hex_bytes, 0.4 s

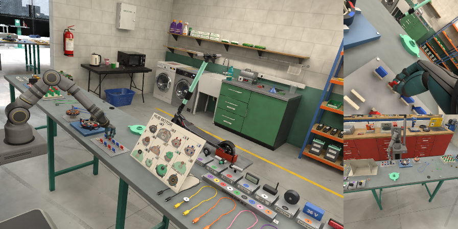R -306 740 1438, 0 100 0, 69 0 73, 0, tips 13 33 104, 21 45 106, 5 45 105. Base. Camera 773, 5 34 94, 99 -15 0

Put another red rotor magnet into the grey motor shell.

83380F5AC8017FD81CFFF7F87EE80B800800800800800800800800800
